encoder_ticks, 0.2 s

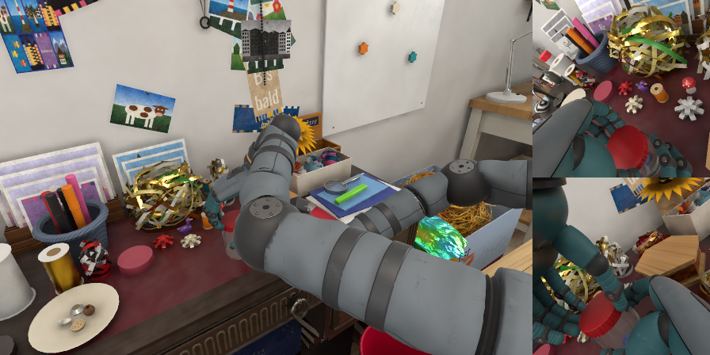R joints 77 -17 -114 57 5 -59 -173, 581 219 46, 58 74 -33, 79 -62 0, 57, tips 16 10 124, 24 82 126, 6 82 125, -10 43 56, -22 42 51. L joints 89 28 -83 70 -130 99 -86, 585 222 89, 0 0 -100, -55 -84 0, 54, tips 14 -14 124, 22 -82 126, 3 -82 125, -12 -75 122, -28 -77 109. Torso joints 583. Camera 69 434 482, 77 -43 -48, -51 -86 -5
2926,1855,750,2693,2102,1371,79,57,16,10,124,24,82,126,6,82,125,-10,43,56,-22,42,51,3061,2371,1100,2845,566,3175,1064,54,14,-14,124,22,-82,126,3,-82,125,-12,-75,122,-28,-77,109,583

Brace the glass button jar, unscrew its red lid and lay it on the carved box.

2925,1853,749,2693,2102,1370,79,42,18,55,111,22,58,121,6,60,119,-11,42,56,-22,42,51,3069,2270,1099,2679,569,3257,1176,39,19,-56,111,20,-56,121,4,-65,122,-12,-74,122,-28,-76,109,583
